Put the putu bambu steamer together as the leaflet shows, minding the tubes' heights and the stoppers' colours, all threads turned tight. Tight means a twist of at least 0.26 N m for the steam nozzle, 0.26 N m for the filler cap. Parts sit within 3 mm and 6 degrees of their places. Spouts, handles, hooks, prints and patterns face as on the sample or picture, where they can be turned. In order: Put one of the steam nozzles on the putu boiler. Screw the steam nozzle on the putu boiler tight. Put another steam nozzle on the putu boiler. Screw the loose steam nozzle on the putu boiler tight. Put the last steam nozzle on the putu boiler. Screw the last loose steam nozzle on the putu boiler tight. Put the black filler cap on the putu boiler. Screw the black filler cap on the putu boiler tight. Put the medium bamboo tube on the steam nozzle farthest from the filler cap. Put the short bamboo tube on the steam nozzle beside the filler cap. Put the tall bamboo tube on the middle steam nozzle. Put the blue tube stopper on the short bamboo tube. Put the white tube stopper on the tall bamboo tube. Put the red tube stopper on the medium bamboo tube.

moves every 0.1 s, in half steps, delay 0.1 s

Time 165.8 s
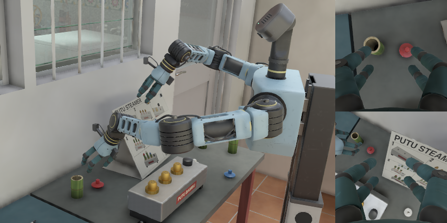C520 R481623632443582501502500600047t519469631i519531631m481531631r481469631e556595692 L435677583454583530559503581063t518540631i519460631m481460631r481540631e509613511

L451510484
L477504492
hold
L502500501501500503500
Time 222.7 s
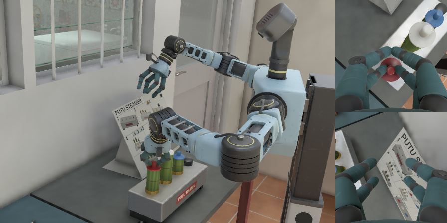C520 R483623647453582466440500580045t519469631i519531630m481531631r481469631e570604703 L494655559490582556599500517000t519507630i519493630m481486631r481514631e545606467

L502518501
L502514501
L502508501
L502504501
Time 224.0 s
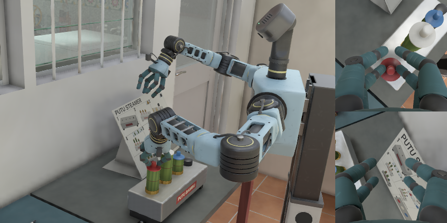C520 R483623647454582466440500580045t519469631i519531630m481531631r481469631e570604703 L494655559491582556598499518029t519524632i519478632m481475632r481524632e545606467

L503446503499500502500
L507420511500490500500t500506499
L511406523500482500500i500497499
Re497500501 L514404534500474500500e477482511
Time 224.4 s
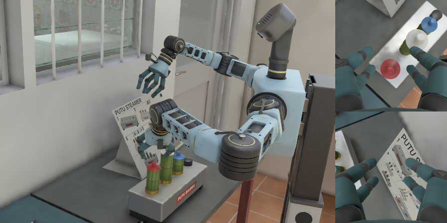C520 R483623647454582466440500580045t519469631i519531630m481531631r481469631e570604703 L494644560488583555598499521059t519538631i519462631m481463631r481537631e545605467

L517408544499472502500
L518414548501470503500
L519420551502472501500
L517430545502476501500
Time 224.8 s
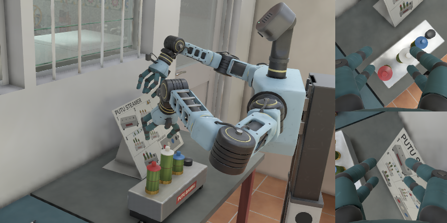C520 R483623647454582466440500580045t519469631i519531630m481531631r481469631e570604703 L497630567479582553593500537059t519538631i519462631m481462631r481537631e539602470

L513444536502482501500
L509464524
hold
hold
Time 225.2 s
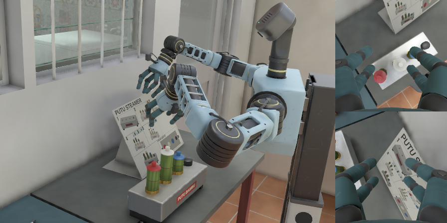C520 R483623647454582466441500580045t519469631i519531630m481531631r481469631e570604703 L498623572475582551590500544059t519538631i519462631m481462631r481537631e534601474

hold
hold
hold
hold
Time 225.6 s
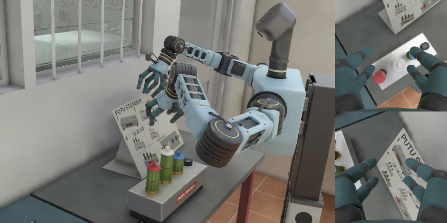C520 R483623647454582466440500580045t519469631i519531630m481531631r481469631e570604703 L498623572475582552590500544059t519538631i519462631m481462631r481537631e533600474

hold
hold
hold
hold
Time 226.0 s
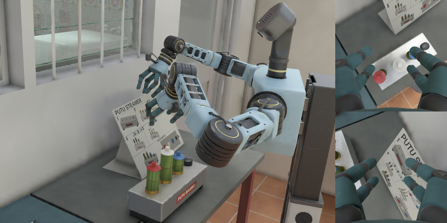C520 R483623647454582466440500580045t519469631i519531630m481531631r481469631e570604703 L498623572475582552590500544059t519538631i519462631m481462631r481537631e533600474

done
